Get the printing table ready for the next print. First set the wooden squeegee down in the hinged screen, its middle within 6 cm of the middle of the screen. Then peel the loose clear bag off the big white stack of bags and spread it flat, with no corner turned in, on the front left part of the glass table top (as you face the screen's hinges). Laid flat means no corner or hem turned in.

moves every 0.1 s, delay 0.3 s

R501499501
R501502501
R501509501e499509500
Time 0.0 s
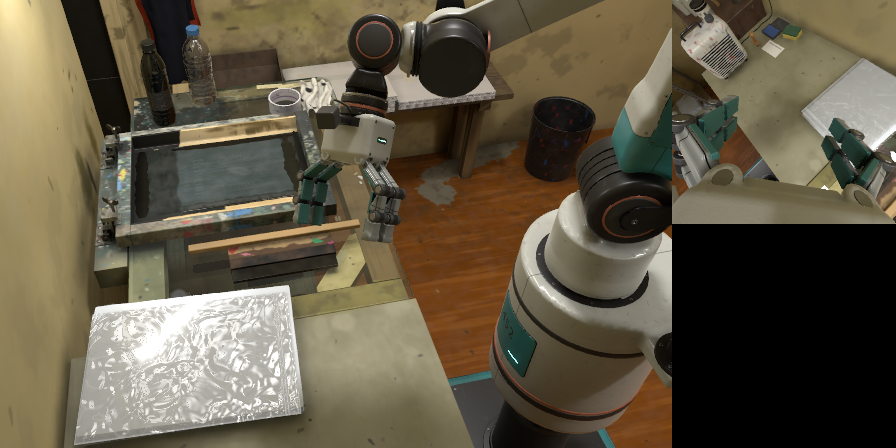C545 R500652399481573434430537561120e618555428

R501516500e500518500
R501521500e499522500
R501521501e498521500
R501518501e500521500
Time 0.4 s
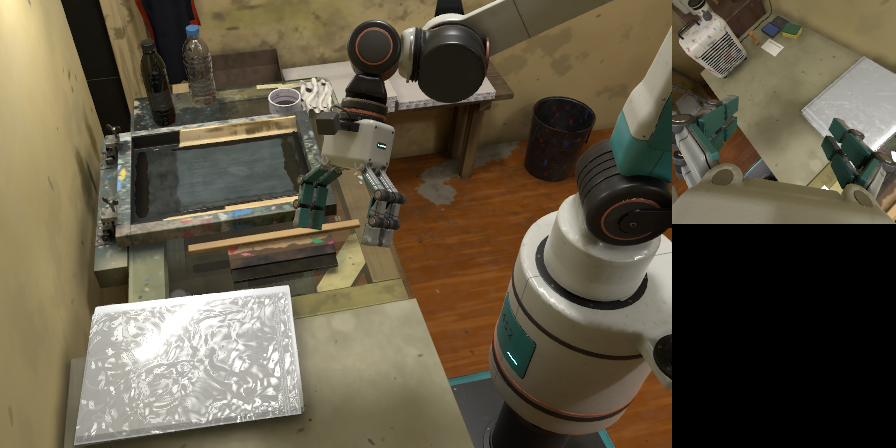C545 R500657399481573434430537561120e618559428

R501511501e502517500
hold
hold
hold
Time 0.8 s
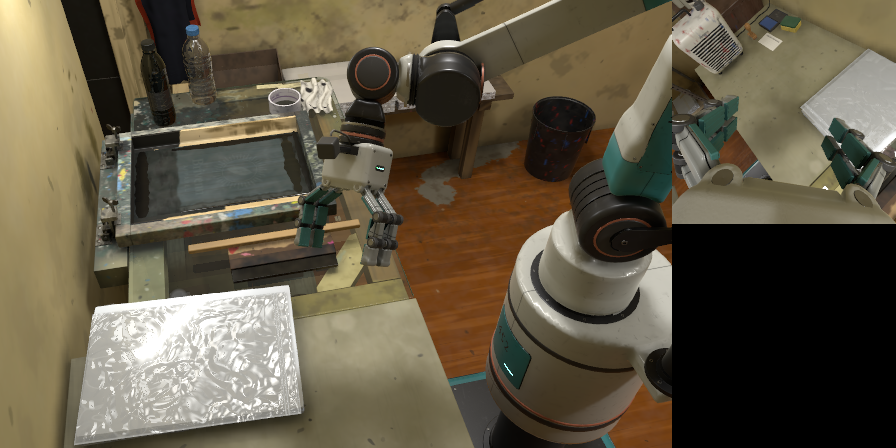C545 R500665399481573434430537561120e618566428

R501499500
hold
R499502504500501501495
R496507512501503502500
R492513522503506502484
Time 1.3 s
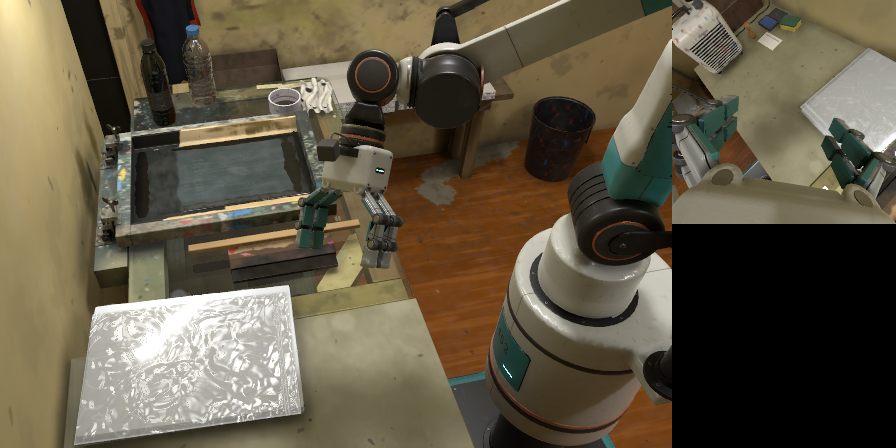C545 R500665399481573434430537561120e618568428

R488520531504509503500
R485524536505511505485
R484525539506511505500
R484526540506512505486
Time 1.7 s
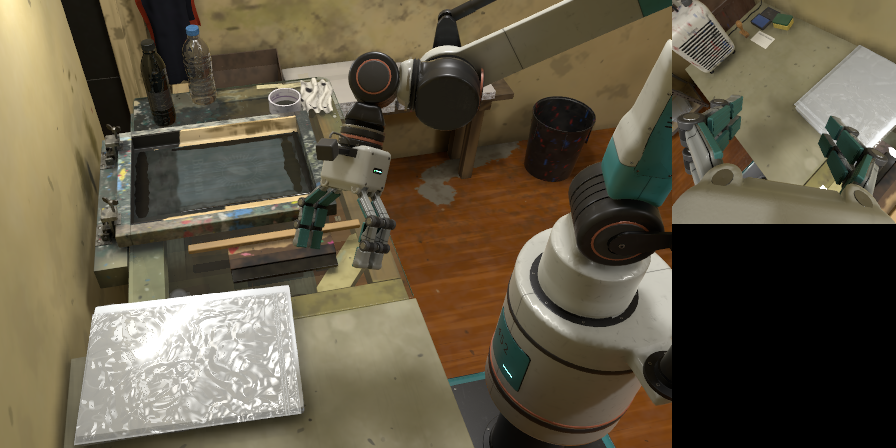C545 R498668404476574437433534565106e617568428

R483526540506512505500
R483526540506512505487
R483526540506512505500
R484526540506512505487
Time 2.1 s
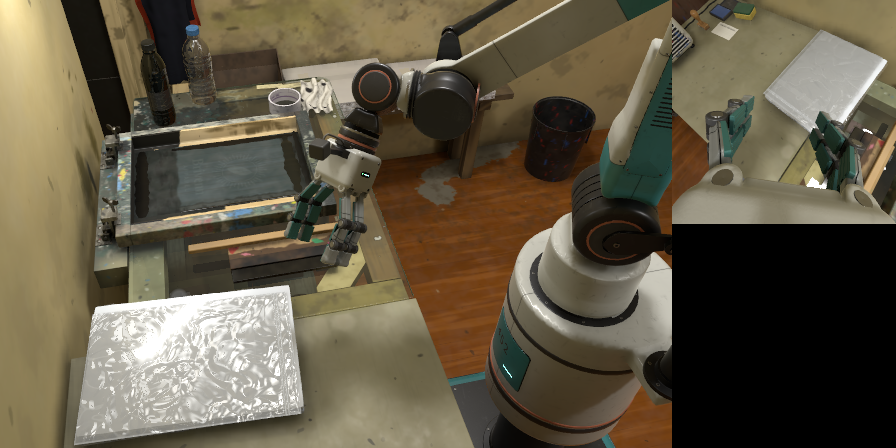C545 R491680421461576448443525578082e609568429

R484526540506512505500
R484526540506512505486
R484526540506512504500
R484526539506512504489
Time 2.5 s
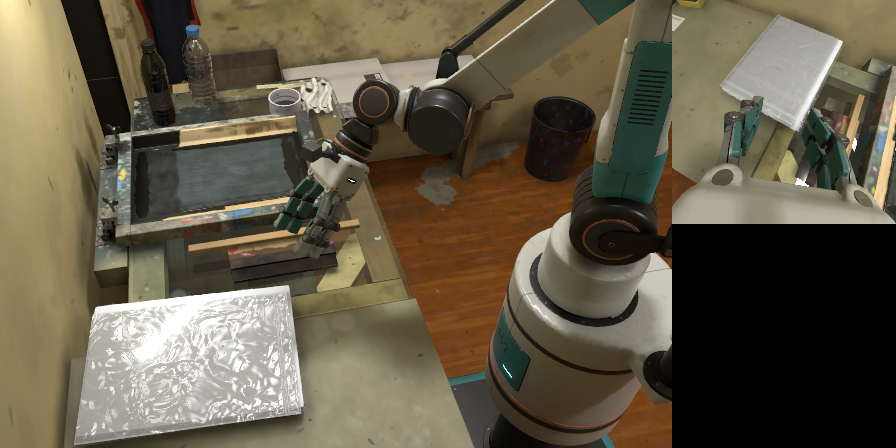C545 R482694441446576464458513590058e592569435

R485527536505511504500
R487527533504508503500
R488527529
R491524524
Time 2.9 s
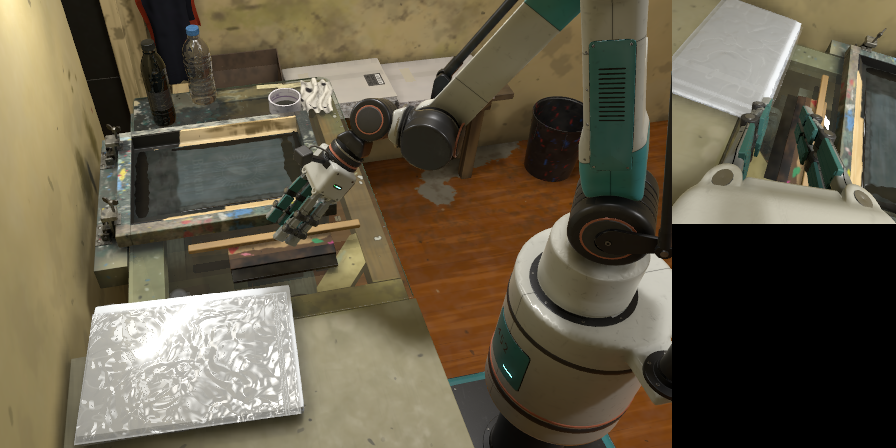C545 R475706458435574480474503596036e576574444

R494519517
R497511510
R499504504
hold
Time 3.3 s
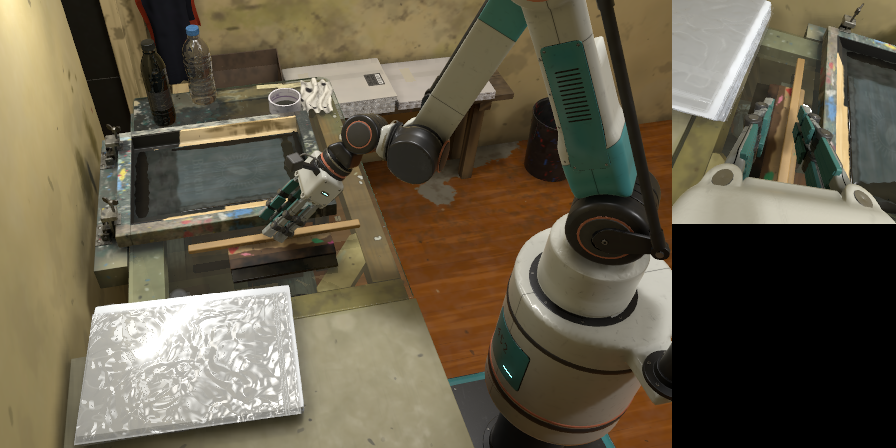C545 R470717469433573485479500598037e565580452

hold
hold
hold
R501498499
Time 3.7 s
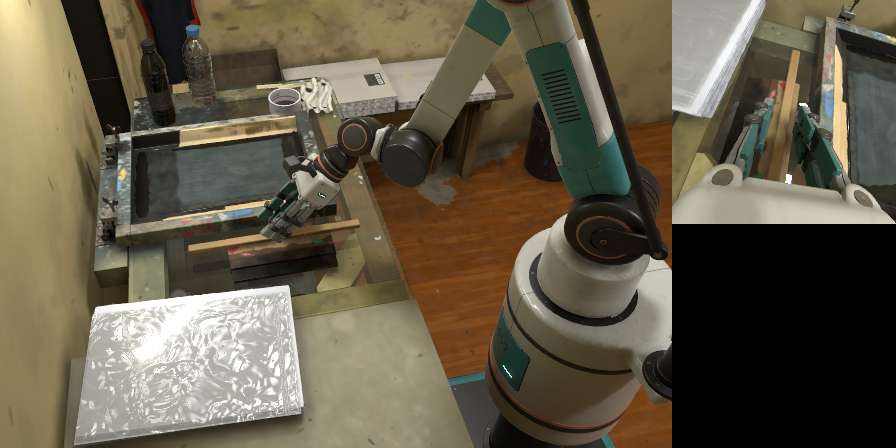C545 R469720472433573485479500598037e561583455

R502497499
R502497499
R501498499
hold
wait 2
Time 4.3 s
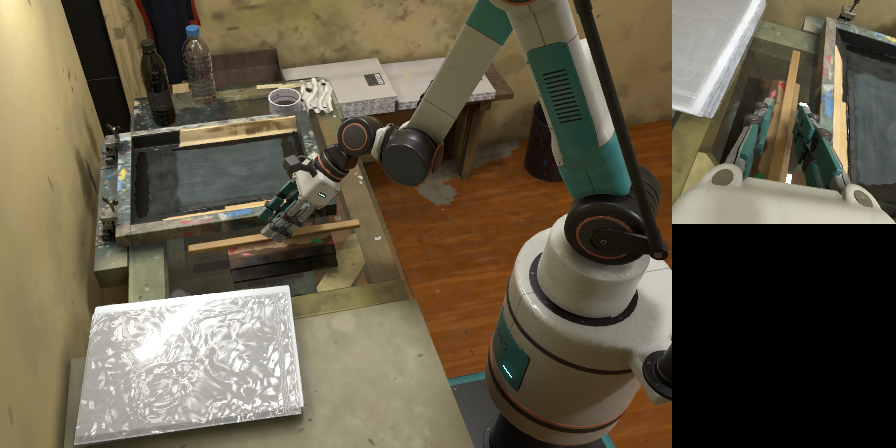C545 R469720472433573485479500598037e562582454

R500500501500500501500
R499501501
R498501502500500501500
R499502501
R500503500500500501500
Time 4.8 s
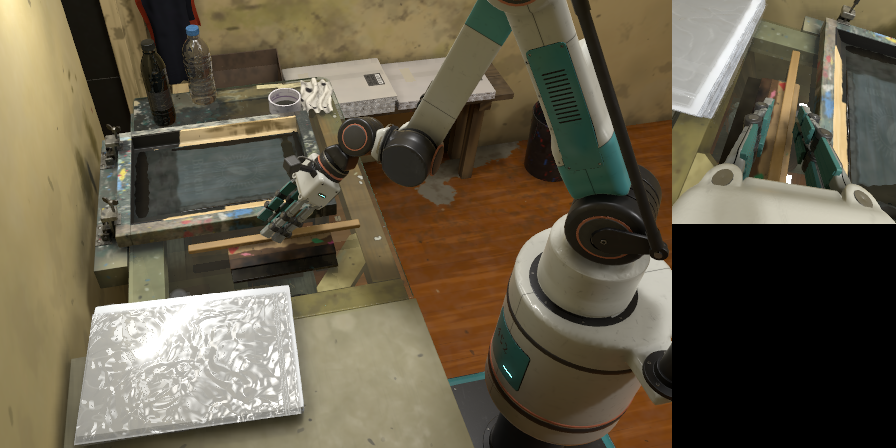C545 R469720472433573485479500598037e561583455

R501503500
R501503500
R501503499
R501503499
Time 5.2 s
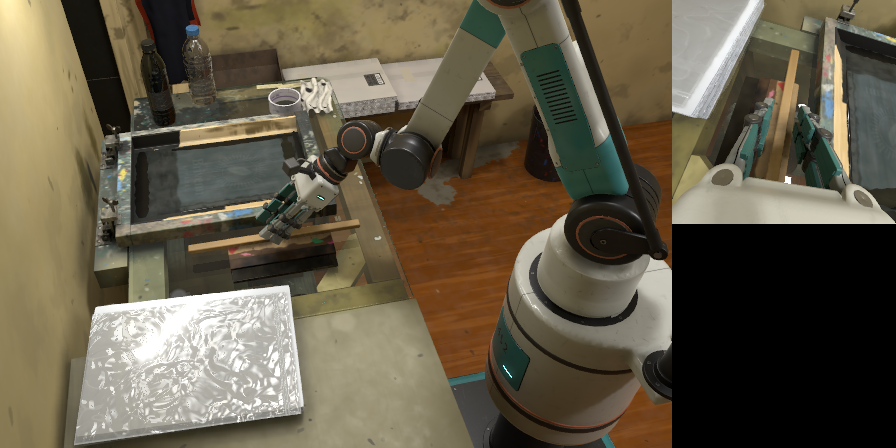C545 R468722473432572485479500598037e559584456

R501503500
R501503500
R501504499
R501498499
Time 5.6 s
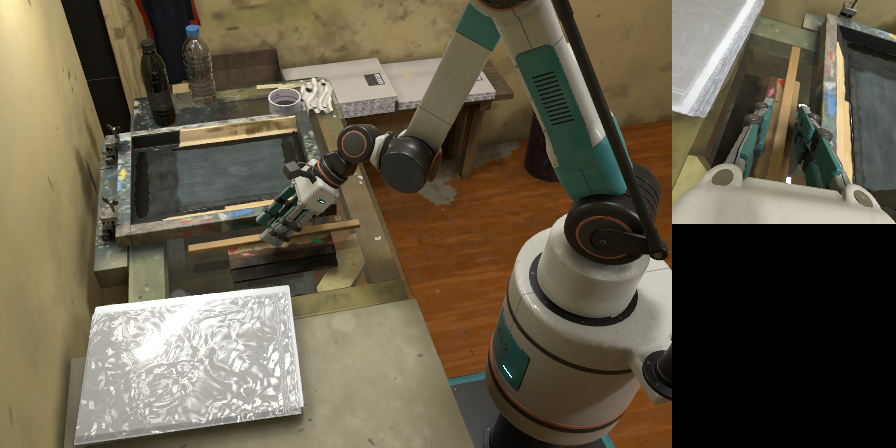C545 R468724473432572485479500598037e557586457

hold
hold
hold
hold
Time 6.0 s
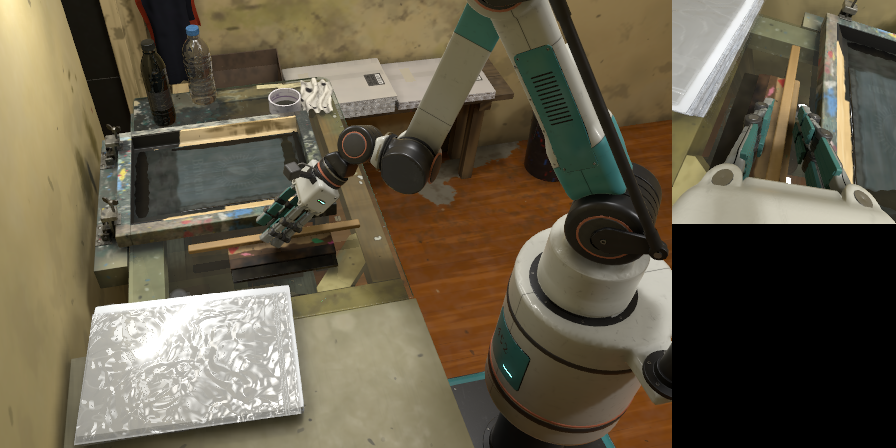C545 R468724473432572485479500598037e557586457

hold
R501499499500500500463
hold
hold
R501499499
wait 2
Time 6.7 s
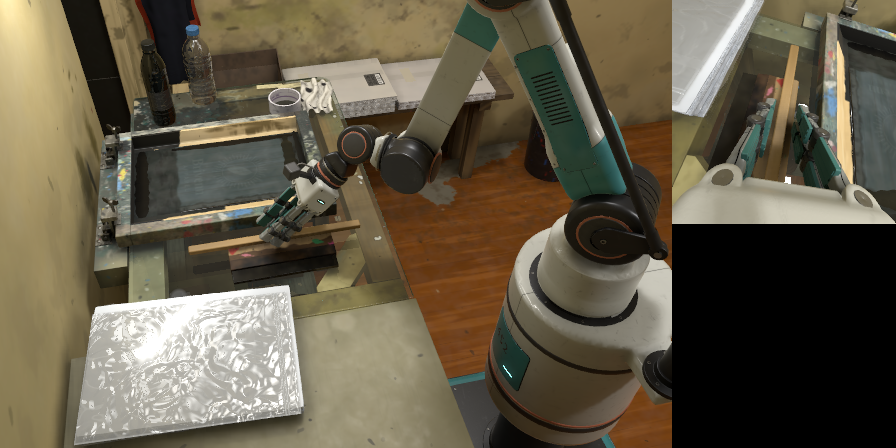C545 R468724473432572485479500598017e557586457

R500498500
R501493500
R501486500
R502477499
R502472499
R501472499
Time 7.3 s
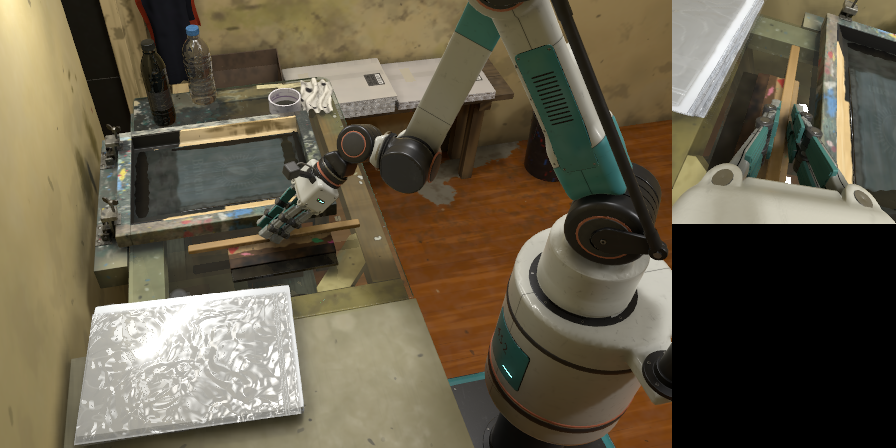C545 R468723473432572485479500598017e558585457

R501478500
R501488500
hold
hold
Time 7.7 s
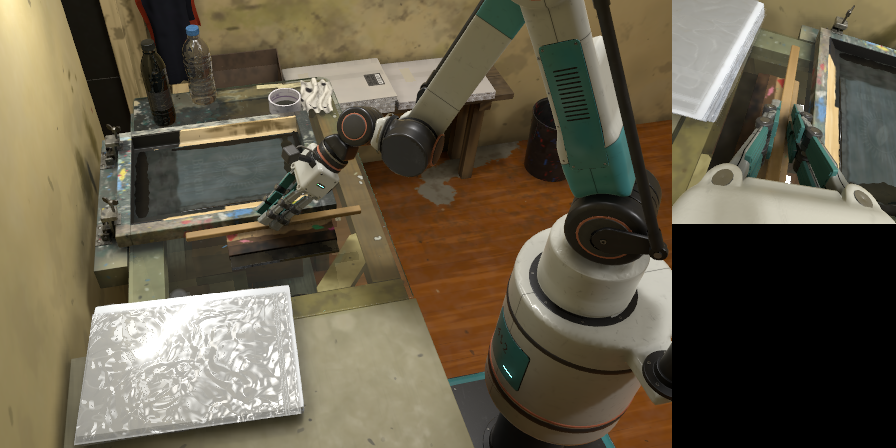C545 R468713473432572485479500598017e567579452

hold
R496498508
R489498519
R482498530
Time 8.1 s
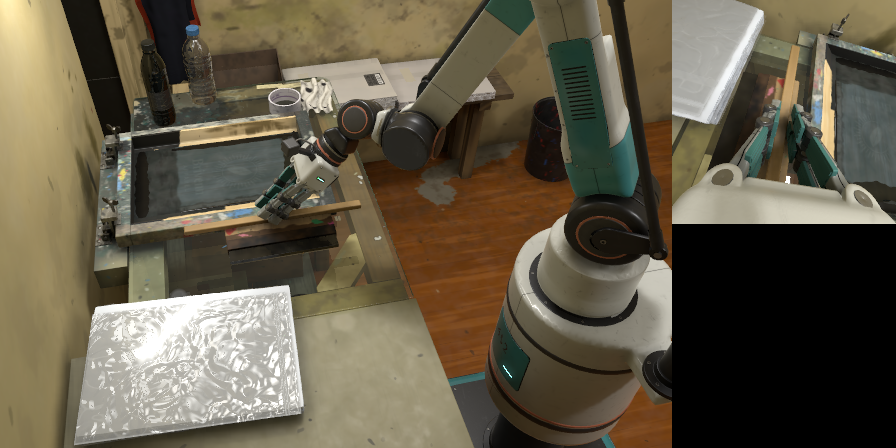C545 R468710473432572485479500598017e570578450

R478498537
R477498542
R476498543
R475498542
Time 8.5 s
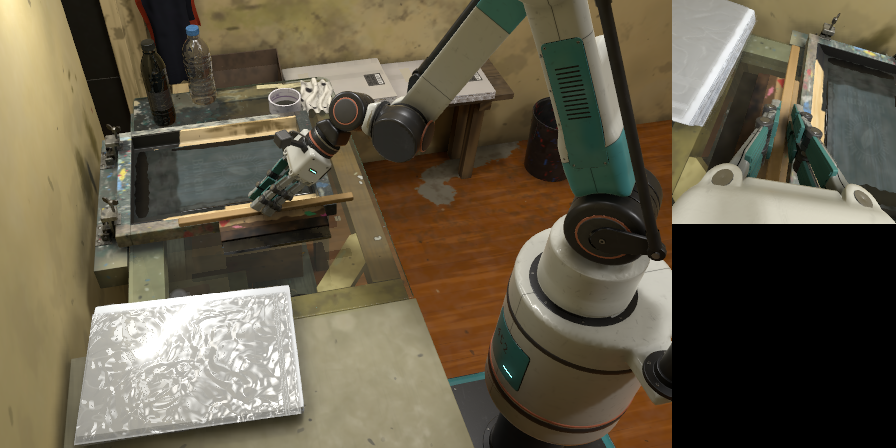C545 R463710481432572485479500598017e567580454

R475497542
R476497542
R476497542
R475498542
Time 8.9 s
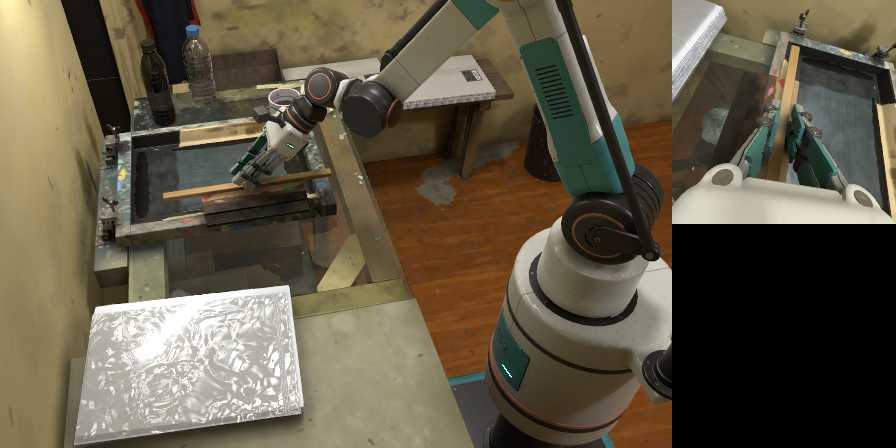C545 R452711500432572485478500598017e561586463

R476499541
R480506535
R486514525
R493519513
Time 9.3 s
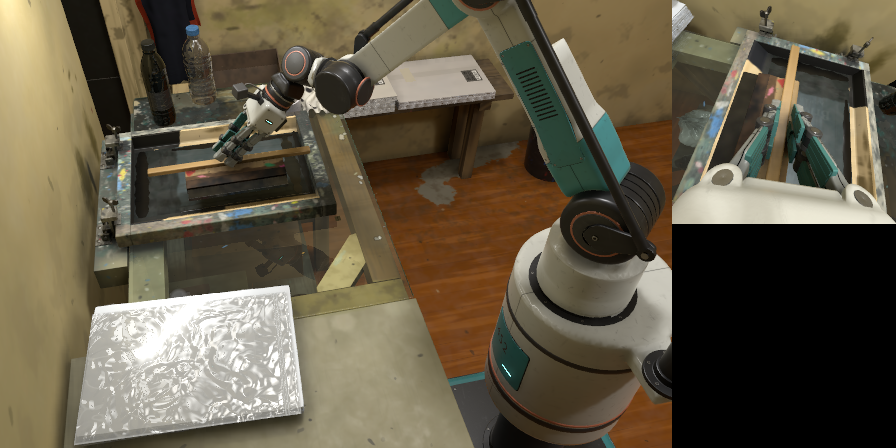C545 R440711519432572485478500598017e554594472

R499521503
R502517499
R502511498500500500520
R501504499
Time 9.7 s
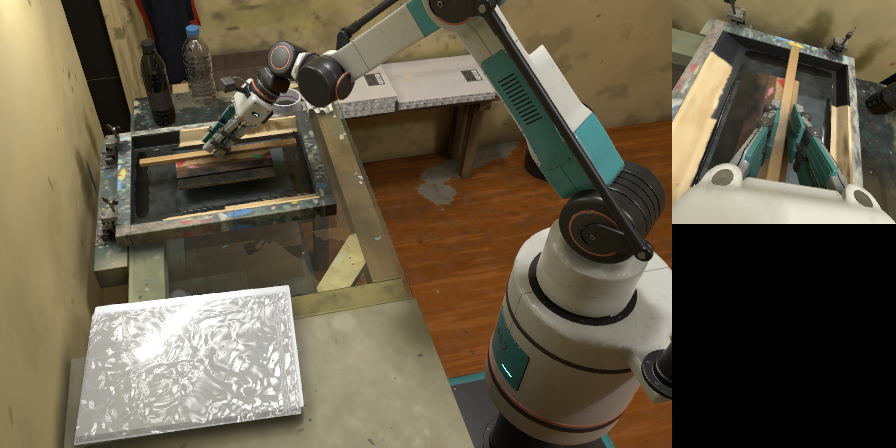C545 R433718531432572485479500598017e548605480

hold
hold
hold
hold
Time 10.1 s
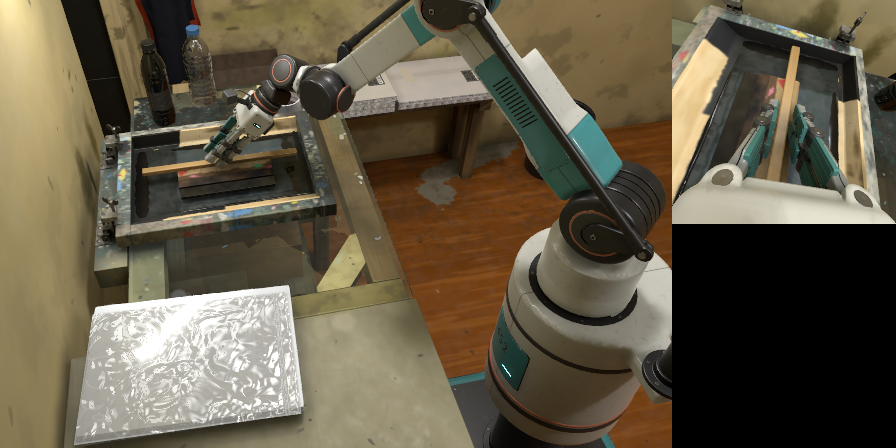C545 R433723531432571485479500598037e546607481

R501488498
R502477495
R505470484
R508470472500499500500
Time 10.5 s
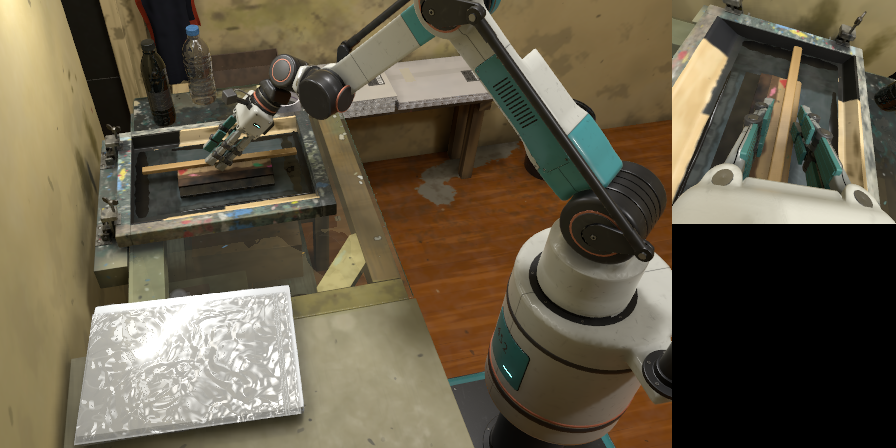C545 R433723531432572485479500598037e546607481

R510480460500498499500
R511492453
R512498451500498500500
R513498450500498500500
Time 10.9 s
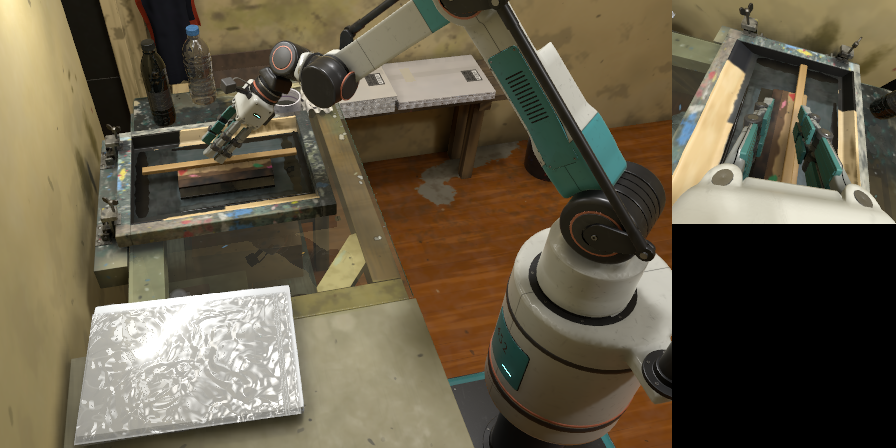C545 R435711522432572485478500597037e551598475

R513498450500498500500
R513498450500498499500
R513498451500498499500
R513498451500498500503
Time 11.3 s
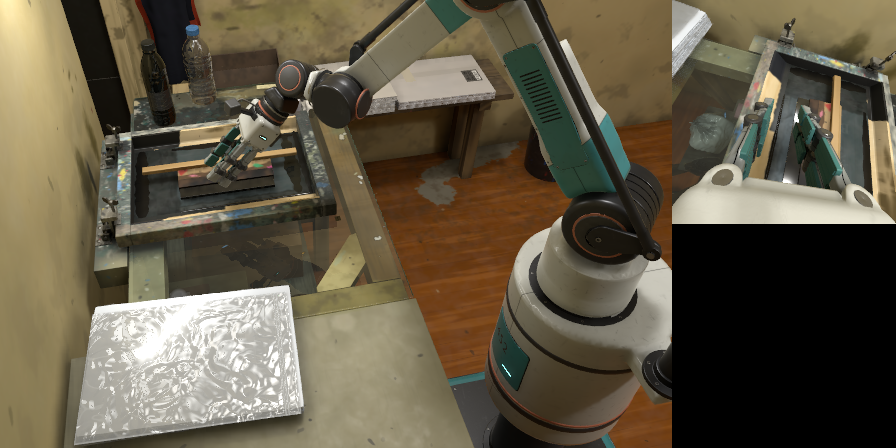C545 R440710500433573483475500597037e555590465

R513498450500498500500
R512498450499497499500
R512498450
R512498450500498500500
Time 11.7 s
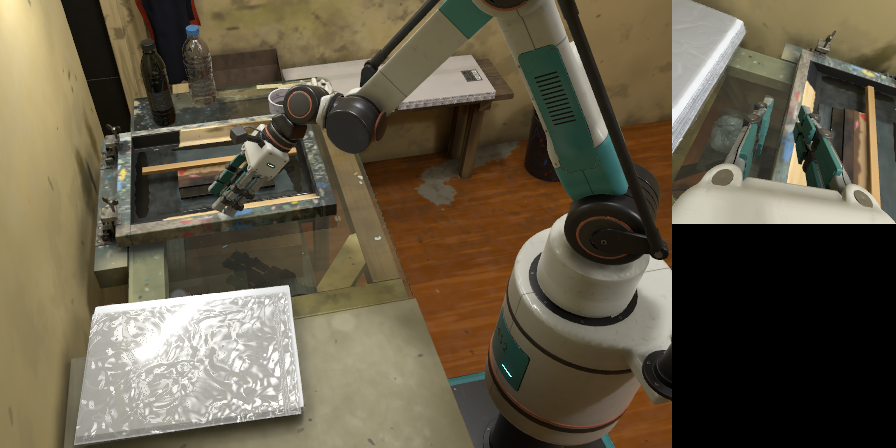C545 R446710478434573482473499596040e558585455

R513498450500498500500
R513498451500498499500
R513498451500498499500
R513498451499497500500
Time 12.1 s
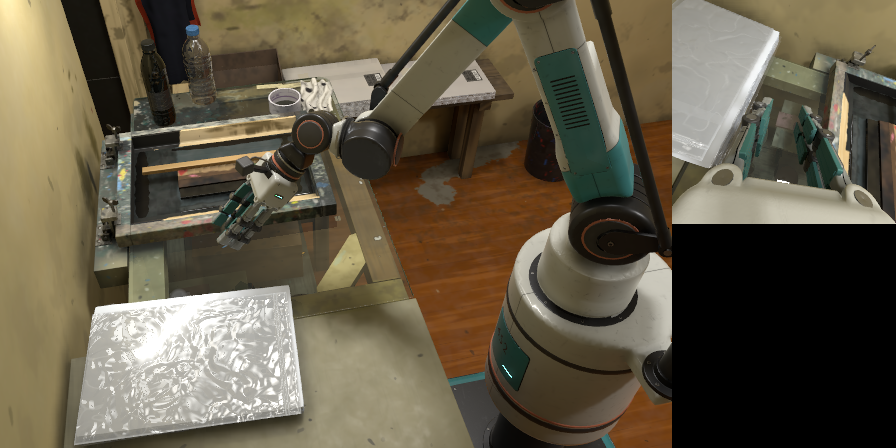C545 R451710456435573480470500595040e561581446

R513498451499497500500
R513499451500498499500
R512501451500498499500
R512504453
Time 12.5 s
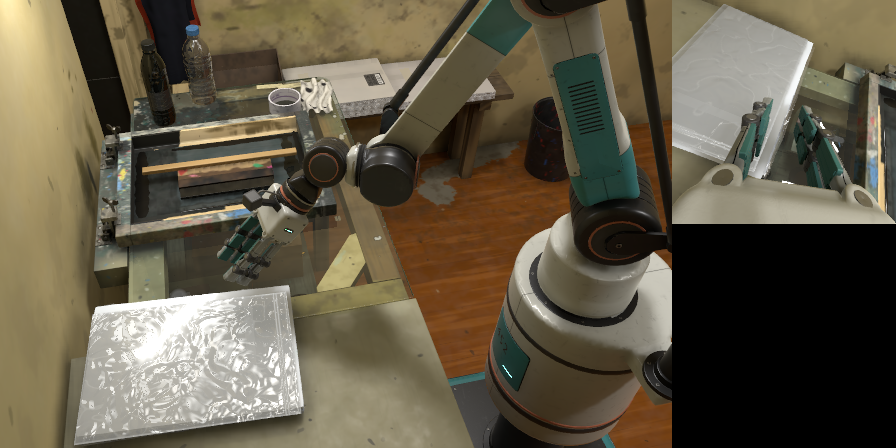C545 R456710434436574478467500595040e565578438

R511510460
R509515466499499500500
R506516475
R505512484
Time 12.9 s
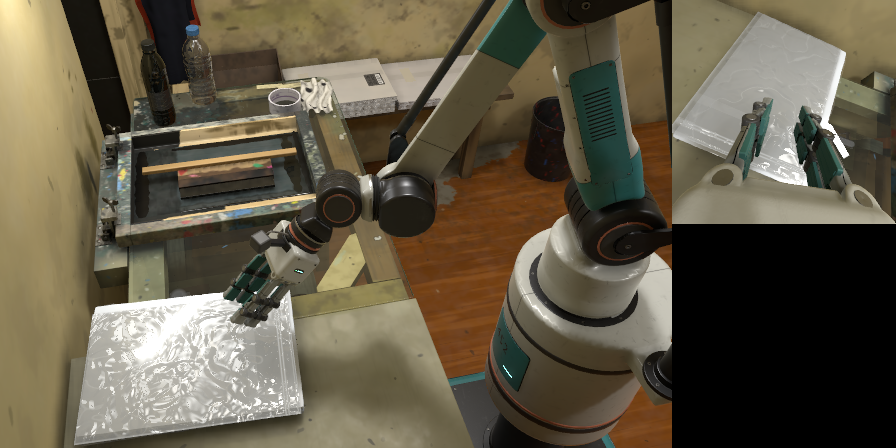C545 R461712413438575477466500594040e567577429

R503506493
hold
hold
hold
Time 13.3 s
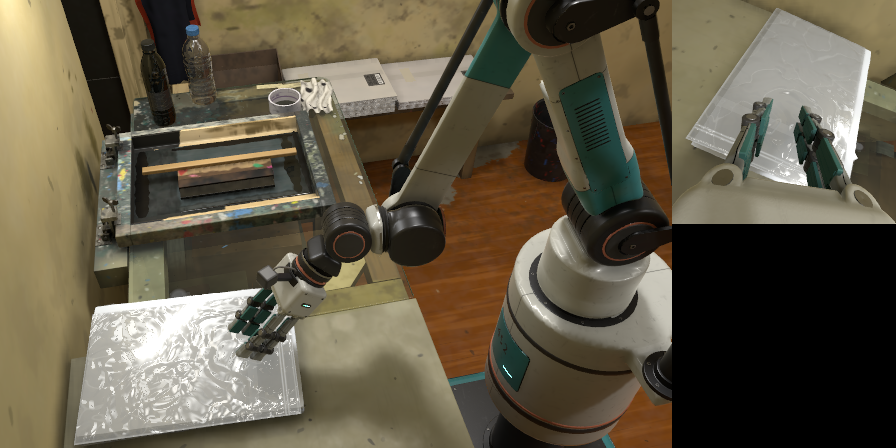C545 R463718403437574477465500594040e560580424

hold
hold
hold
R501499502
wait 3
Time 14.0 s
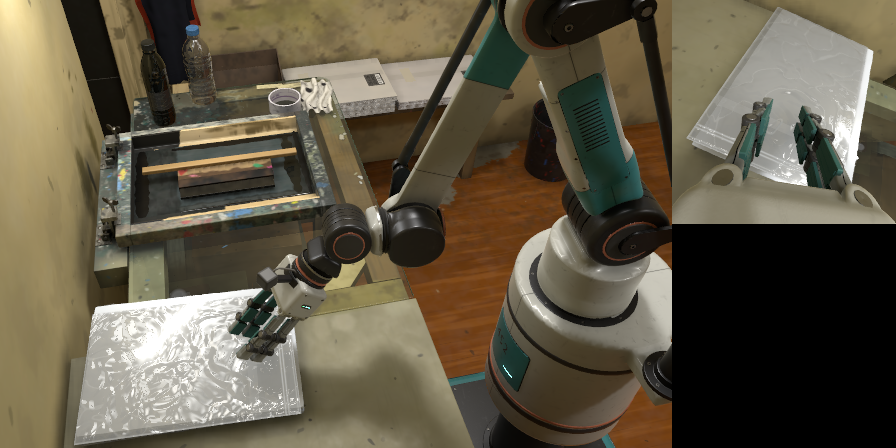C545 R463718403438575476465501594040e559580424

R500499500
R500501500501500501500
R500503500
R500504500
R500504500
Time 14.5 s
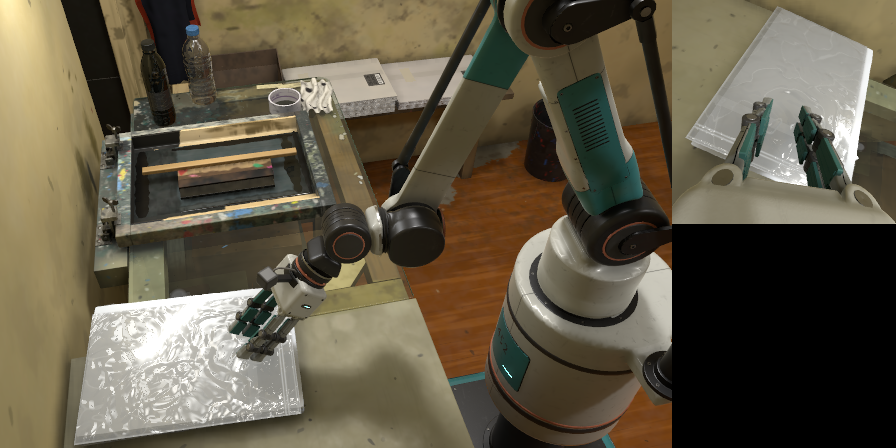C545 R463719403437574477465500594040e559581424

R500504500
R501504501
R501504501
R501504501
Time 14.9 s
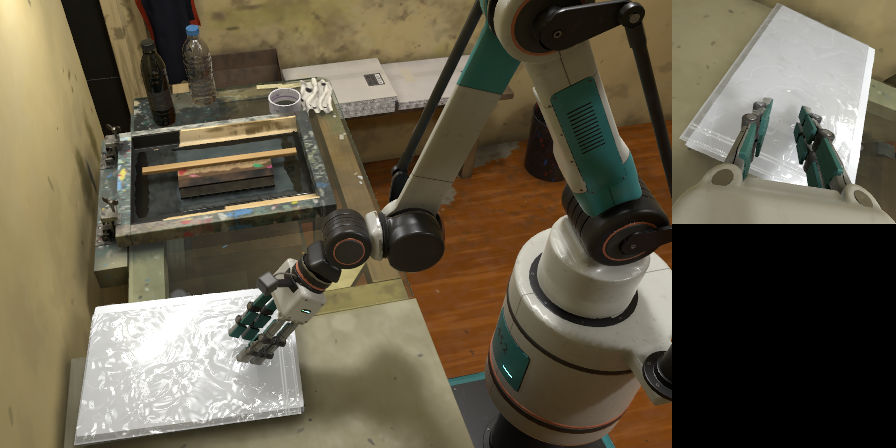C545 R463721403437574477465499594040e557582424

R500499500
hold
hold
R501499501
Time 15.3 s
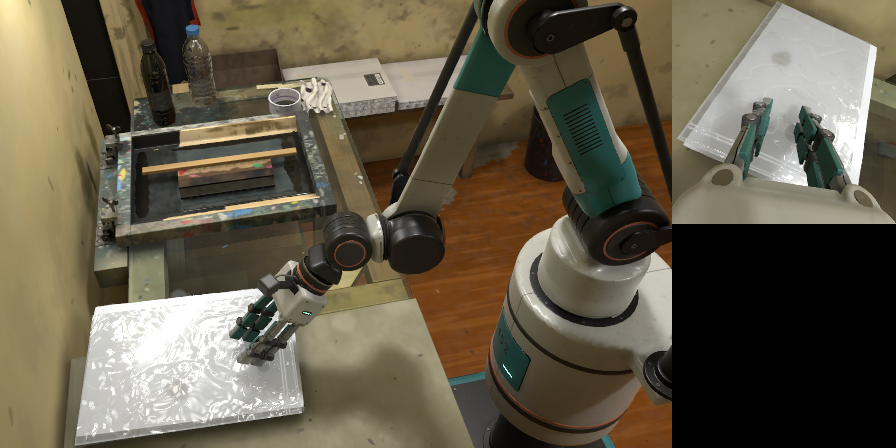C545 R463722403437574477465500594040e555583423

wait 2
R501500501
R501501501500500500460
hold
R500501500
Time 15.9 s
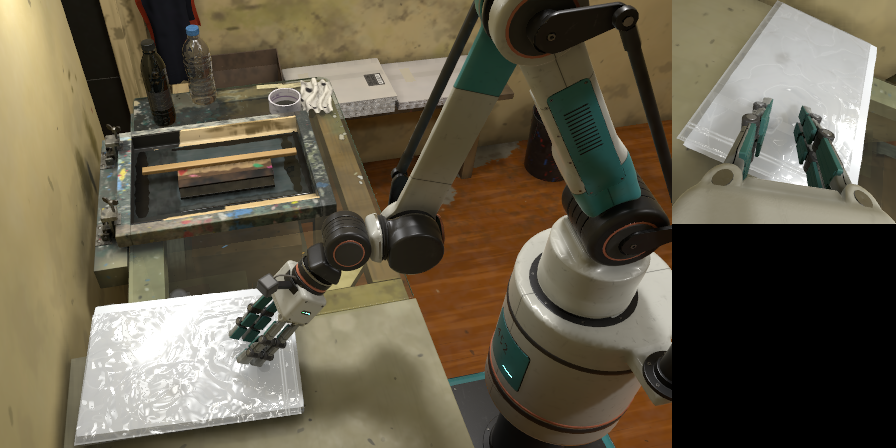C545 R463722403437574477465500594040e555583423

hold
hold
hold
R501499501
